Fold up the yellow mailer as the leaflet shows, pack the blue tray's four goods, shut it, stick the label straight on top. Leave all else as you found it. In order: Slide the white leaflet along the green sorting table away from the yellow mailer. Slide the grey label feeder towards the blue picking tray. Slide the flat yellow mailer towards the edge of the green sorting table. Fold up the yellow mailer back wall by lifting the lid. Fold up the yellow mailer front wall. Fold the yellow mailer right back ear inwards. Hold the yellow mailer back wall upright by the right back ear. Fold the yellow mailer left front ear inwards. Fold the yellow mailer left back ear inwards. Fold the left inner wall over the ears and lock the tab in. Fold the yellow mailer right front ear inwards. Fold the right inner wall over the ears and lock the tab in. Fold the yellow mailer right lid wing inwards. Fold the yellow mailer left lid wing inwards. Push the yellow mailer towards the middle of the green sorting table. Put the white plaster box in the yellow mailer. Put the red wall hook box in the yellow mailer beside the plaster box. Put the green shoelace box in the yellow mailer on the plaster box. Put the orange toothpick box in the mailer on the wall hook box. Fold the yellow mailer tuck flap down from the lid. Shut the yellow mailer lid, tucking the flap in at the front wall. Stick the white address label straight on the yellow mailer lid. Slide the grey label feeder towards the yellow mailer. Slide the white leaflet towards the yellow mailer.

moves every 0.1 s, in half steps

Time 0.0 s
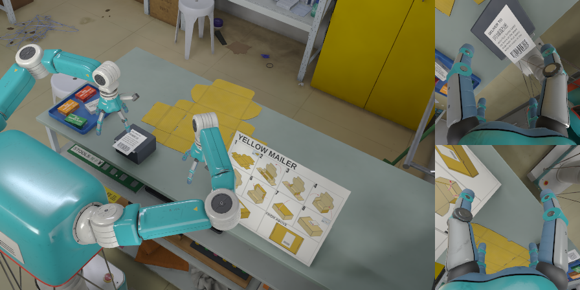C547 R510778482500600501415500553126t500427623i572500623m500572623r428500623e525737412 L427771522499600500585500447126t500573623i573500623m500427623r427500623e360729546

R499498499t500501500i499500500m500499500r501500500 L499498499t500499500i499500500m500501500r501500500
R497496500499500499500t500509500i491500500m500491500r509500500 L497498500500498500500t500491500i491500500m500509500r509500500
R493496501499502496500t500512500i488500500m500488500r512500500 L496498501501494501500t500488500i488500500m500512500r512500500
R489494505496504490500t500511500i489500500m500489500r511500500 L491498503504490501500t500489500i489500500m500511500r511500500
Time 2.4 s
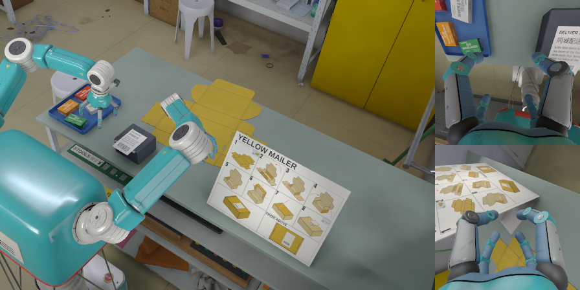C547 R516774492563564456465574558045t500471623i529500623m500529623r471500623e500714450 L412774534482598511596515523101t500558623i557500623m500443623r443500623e352724547

R531498503492506480500e476500527
R523498503493504484500
R514498500496504490500 L499496499
R507498499
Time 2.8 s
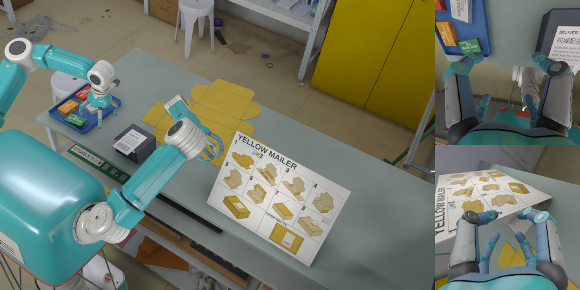C547 R521774493567556451475579556046t500470623i529500623m500529623r470500623e496714454 L412774534482598511596515523101t500558623i557500623m500443623r443500623e352724547

hold
R499496499
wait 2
R499496499499500499500
hold
L499494496
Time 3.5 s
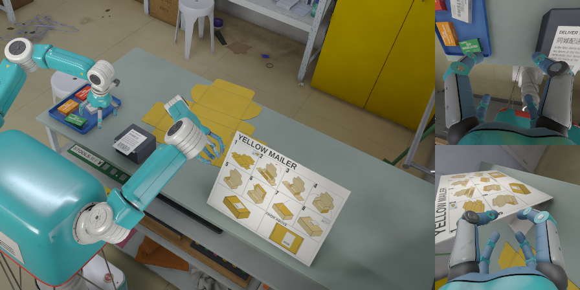C547 R521774493567555450476580555046t500470623i530500623m500530623r470500623e496715454 L412774534482598511596515523101t500558623i557500623m500443623r443500623e352724547

hold
hold
hold
R511506492t500504500i496500500m500496500r504500500
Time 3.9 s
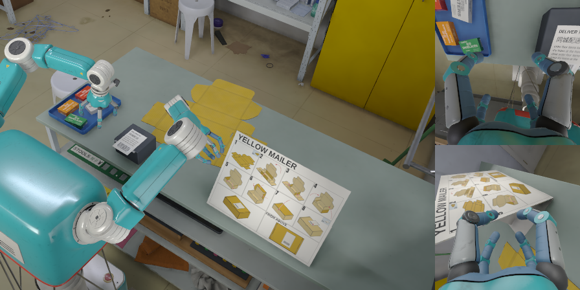C547 R521774493567555450476580555046t500470623i530500623m500530623r470500623e496715454 L412774533482598511596515523101t500558623i557500623m500443623r443500623e352723547

R524516482t500506498i491500497m500491497r509500497
R534522472t500502500i498500500m500498500r502500500
R537524469t500506498i491500497m500491497r509500497
R534524472t500515495i481500492m500481492r519500492
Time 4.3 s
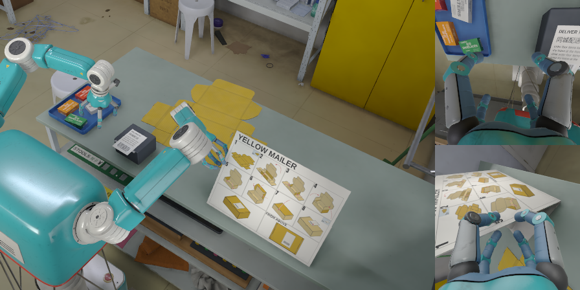C547 R528779488567555450476580555036t500475622i524500622m500524622r476500622e501716451 L412774533482598511596515523101t500558623i557500623m500443623r443500623e352723547

R529518478t500502500i496500500m500496500r504500500
R516508488t500495503i507500504m500507504r493500504
hold
hold
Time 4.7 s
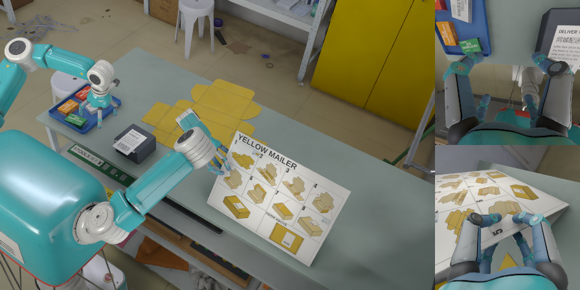C547 R532782485567555450475580555032t500476623i522500623m500522623r478500623e503718449 L412774533482598511596515523101t500558623i557500623m500443623r443500623e352723547

Rt500504500i497500500m500497500r503500500
Rt500506500i495500500m500495500r505500500
Rt500506500i495500500m500495500r505500500
Rt500505500i495500500m500495500r505500500
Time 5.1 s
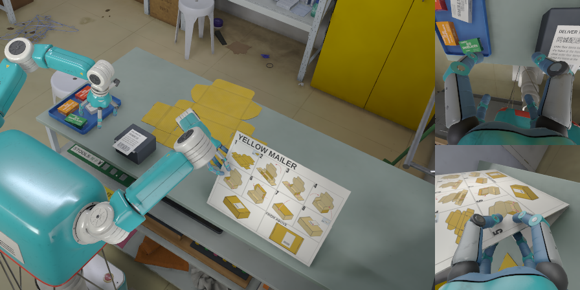C547 R532782485567555450476580555026t500481623i520500623m500520623r480500623e503718449 L412774533482598511596515523101t500558623i557500623m500443623r443500623e352723547

Rt500506500i495500500m500495500r505500500
Rt500506500i495500500m500495500r505500500
Rt500506500i495500500m500495500r505500500
Rt500500499i495500500m500495500r505500500
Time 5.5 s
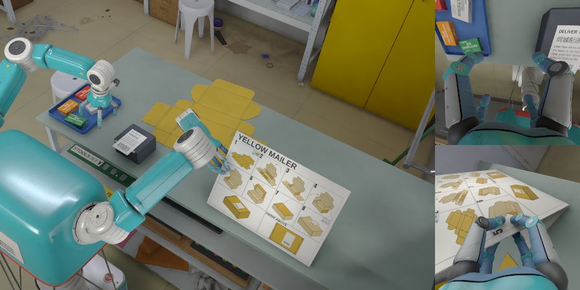C547 R532781485567555450476580555015t500486624i515500623m500515623r485500623e503717449 L412774533482598511596515523101t500558623i557500623m500443623r443500623e352723547

Ri494500500m500494500r506500500
Ri494500500m500494500r506500500
Ri499500499m500494499r506500499
Rm500498499r506500499
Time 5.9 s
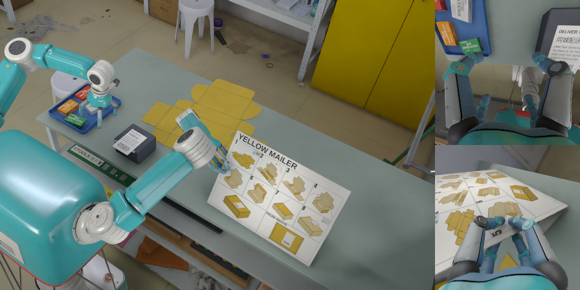C547 R532781486567555450476580555011t500485623i511500624m500510624r491500624e503717449 L412774533482598511596515523101t500558623i557500623m500443623r443500623e352723547

R500498497t500505498i489500495m500490495r509500495
Rt500515492i474500484m500477484r523500484
Rt500523484i464500471m500467471r532500470
Rt500520485i462500466m500466467r534500467
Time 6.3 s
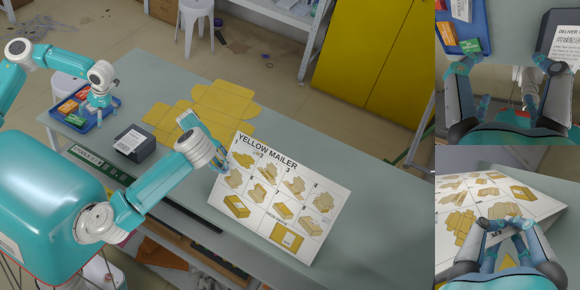C547 R532782485567555450475580555002t500492620i510500623m500507623r493500623e503718449 L412774533482598511596515523101t500558623i557500623m500443623r443500623e352723547

Rt500518487r534500467
Ri463500467m500467469
Rt500517488r533500469
hold
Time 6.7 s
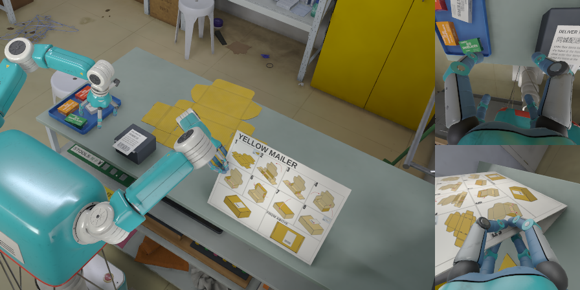C547 R532782485567555450476580555001t500492620i510500623m500507622r493500623e503718449 L412774533482598511596515523101t500558623i557500623m500443623r443500623e352723547

hold
hold
hold
hold
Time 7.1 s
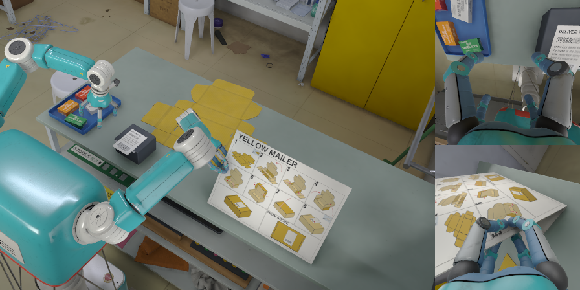C547 R532782485567555450476580555001t500492620i510500623m500507622r493500623e503718449 L412774533482598511596515523101t500558623i557500623m500443623r443500623e352723547

R501496499
R507496496t500516489i463501467r533501469
R516496490i463501466r533501468
R520496486i463501465r533501468
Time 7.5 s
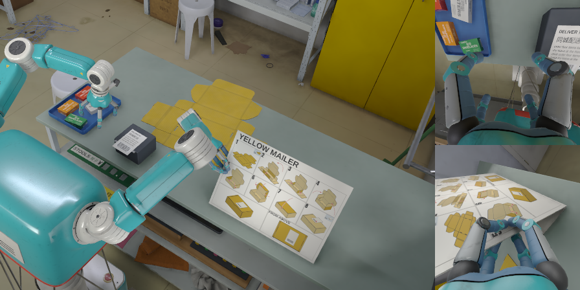C547 R533782485567555450476580555001t500492619i510500623m500507622r493500623e504718448 L412774533482598511596515523101t500558623i557500623m500443623r443500623e352723547

R521498485i463502466r533502468e506494486
R520498486i463502466r533502469
R517496489i463502466m500467469r533502469
R513496493t500515490i463502466r533502469
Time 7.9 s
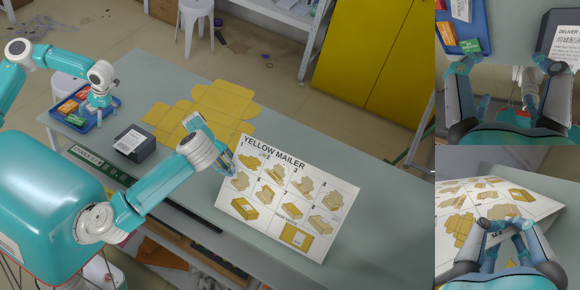C547 R538782482567555450475580555001t500493619i509500623m500507622r493500622e505717446 L412774533482598511596515523101t500558623i557500623m500443623r443500623e352724547

Ri463502466r533502469
Ri463502466r533502469
Ri463502466r533502469
Ri463502465r533502468
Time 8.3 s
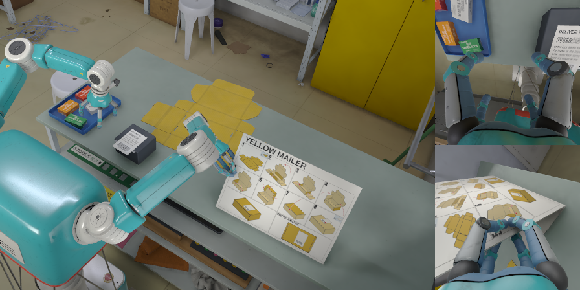C547 R539781482567555450476580555001t500493620i509500623m500507622r493500622e506717445 L412774533482598511596515523101t500558623i557500623m500443623r443500623e352724547

Ri463502465r533503468
R497496497i463503465r533503468
Ri463503465r533503468
R497496497503500500500i463503465r533503469
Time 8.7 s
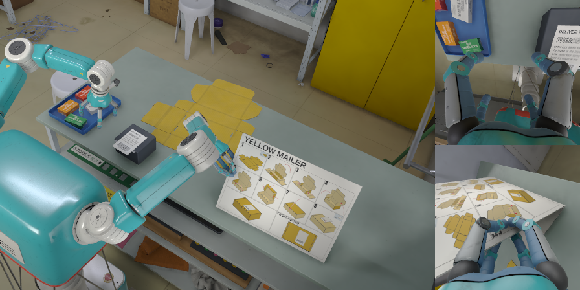C547 R538781482567555450475580555000t500493620i509500623m500507622r494500622e506717445 L412774533482598511596515523101t500558623i557500623m500443623r443500623e352724547

R499496499t500514491i463503465r533503469
Ri463503465r533503469
Ri463503465r533503469
R509496494i463503464m500467468r533503468
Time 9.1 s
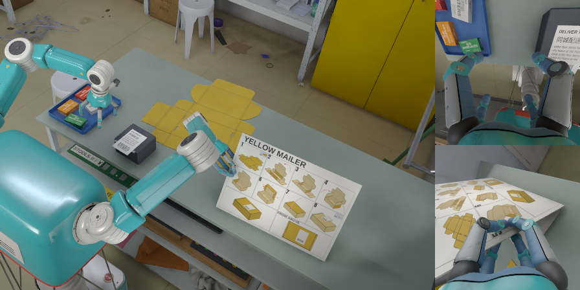C547 R538781482567555450475580555000t500493620i509500623m500507622r494500622e506717445 L412774533482598511596515523101t500558623i557500623m500443623r443500623e352724547

R526496483501502499500i463503464r533503468
R547498471501504499500i463503464r533503468
R566498461501504501500i463503464r533503469
R577498456501504501500i463503464r533503469
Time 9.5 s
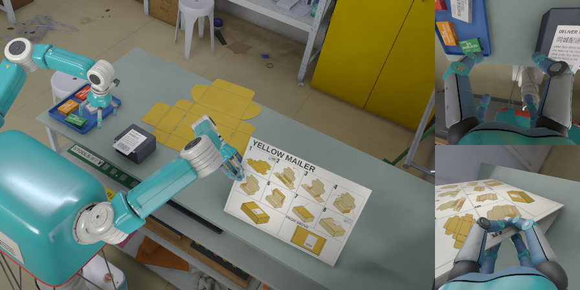C547 R547781477566555449477580555000t500493620i509500623m500506622r494500622e509718440 L412774533482598511596515523101t500558623i557500623m500443623r443500623e352724547

R580496453501506499500t500513492i463503464r533503469e522504465
R578496454501506499500i463503464r533504469e525512465
R577496456501506499500i463503464r533504469e527522462
R580498453503504500500i463503464r533504469e529526461
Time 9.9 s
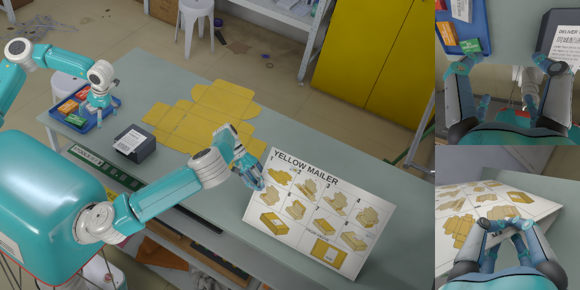C547 R564781467564555446479580556000t500493620i509500623m500506622r494500622e515721433 L412774533482598511596515523101t500558623i557500623m500443623r443500623e352724547

R581498455503504500500i463503464r533504469e527530462
R578496454i463503463r533504469
R578498454i463503463r533504469
R578496454t500512492i463504463r533504469e519528471
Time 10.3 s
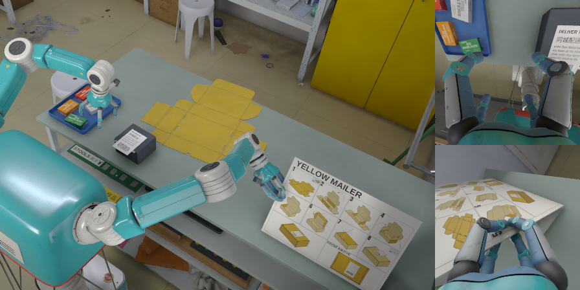C547 R582781458562555444480580557000t500493620i509500623m500506622r494500622e519726426 L412774533482598511596515523101t500558623i557500623m500443623r443500623e352724547

R578498454i463504462r533504468e517530478
R578498454i463504462r533504468e512524486
R577496456i462504462r533504468e509522497
R570496460i462504462r533504468
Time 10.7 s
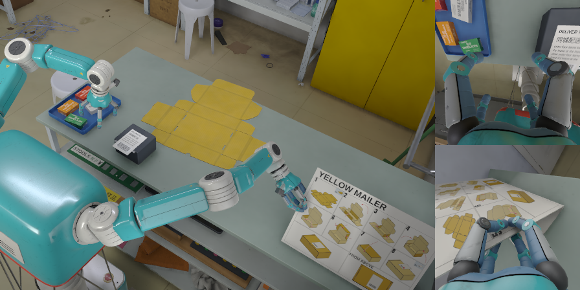C547 R599781448562555444480580557000t500493620i509500623m500506622r494500622e522732423 L412774533482598511596515523101t500558623i557500623m500443623r443500623e352724547

R556496468i462504462r533504468
R534496481t500506497i477502485m500480487r519502487
R514498492t500501500i499500500m500499500r501500500
Rt500498500i501500500m500501500r499500500
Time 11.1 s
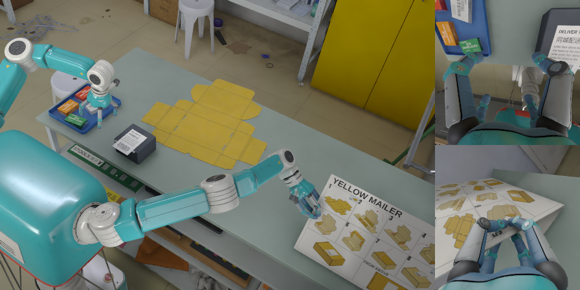C547 R607781444562555445480580557002t500492620i510500624m500507623r493500623e523736424 L412774533482598511596515523101t500558623i557500623m500443623r443500623e352724547

Rt500497499i503500499m500502499r498500499
Rt500496499i504500499m500503499r497500499
Rt500491501i510500499m500511499r489500499
Rt500485503i514500500m500516500r484500500
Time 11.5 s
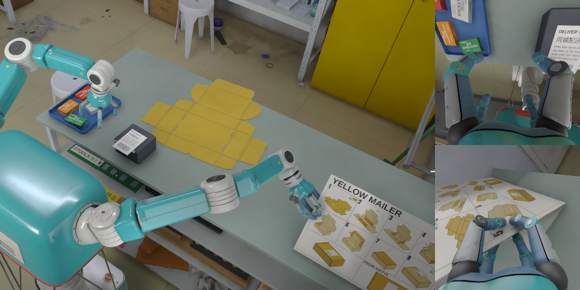C547 R607781444563555445480579558012t500487620i514500623m500512622r488500622e523736424 L412774533482598511596515523101t500558623i557500623m500443623r443500623e352724547

Rt500489502i510500500m500512500
R499496499t500495502m500507501r493500501
Ri501500500
hold
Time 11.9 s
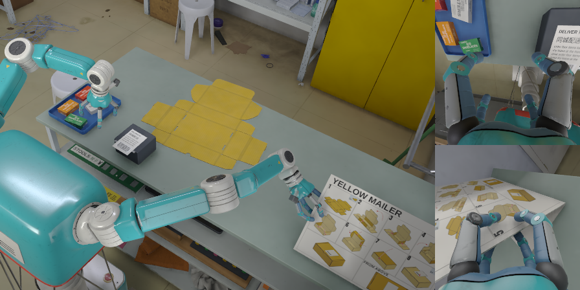C547 R607781444563555445480579558034t500477623i524500623m500524623r476500623e523736424 L412774533482598511596515523101t500558623i557500623m500443623r443500623e352724547

hold
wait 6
R487490507
R473480521
R453464535
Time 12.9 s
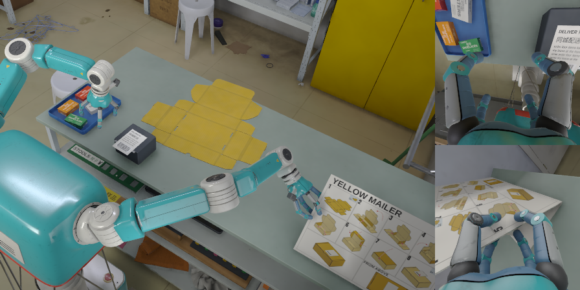C547 R605780446563555445480579558034t500477623i524500623m500524623r476500623e522734424 L412774533482598511596515523101t500558623i557500623m500443623r443500623e352724547

R434456544
R420456541
R412462533e487456493
R408466526e487458490
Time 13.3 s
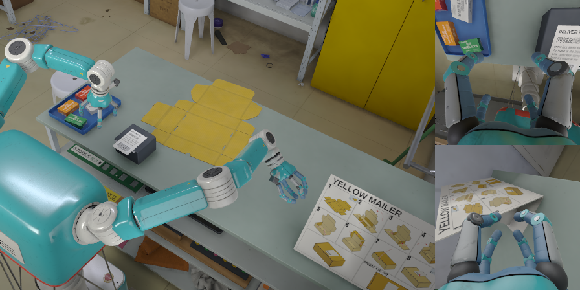C547 R589771455563555445480579558034t500477623i524500623m500524623r476500623e520725422 L412774533482598511596515523101t500558623i557500623m500443623r443500623e352724547

R411470523e487464493
R430476517e492478497
R453484509e494486500
R476490504e497494503
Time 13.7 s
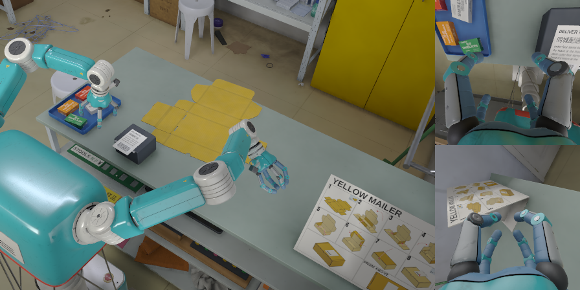C547 R574767459563555445480579557034t500477623i524500623m500524623r476500623e518720421 L412774533482598511596515523101t500558623i557500623m500443623r443500623e352724547

hold
hold
hold
R499492499e507508496 L499492499
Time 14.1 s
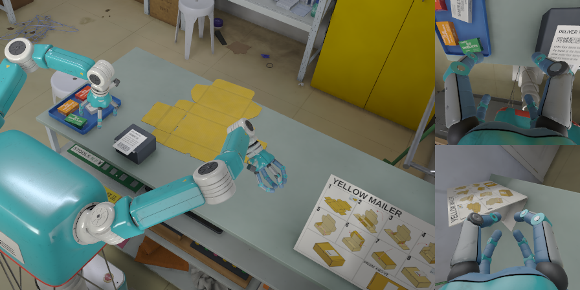C547 R573766459563555445480579557034t500477623i524500623m500524623r476500623e518719421 L412774533482598511596515523101t500558623i557500623m500443623r443500623e352724547

R499478499e519520488 L499478499e500496503
R500462497e523520483 L499460499501500499500e501490504
R499452496e520512486 L499452499e501480501
R497452497e514506492 L499452499e503474500
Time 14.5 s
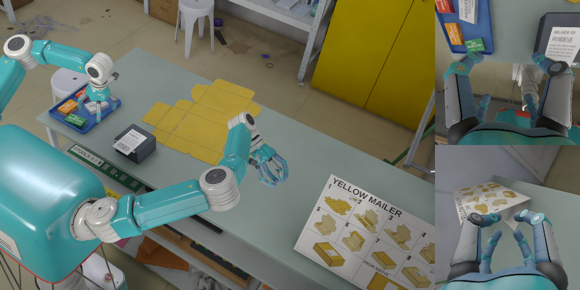C547 R572759459563555445480579558034t500477623i524500623m500524623r476500623e522722418 L412767533483598511596514524101t500558623i557500623m500443623r443500623e352721547

R500462497e509498497 L499464499e503480500
R501480499e504496501 L499480499499500501500e504494501
L499494499e503506503
R499498501
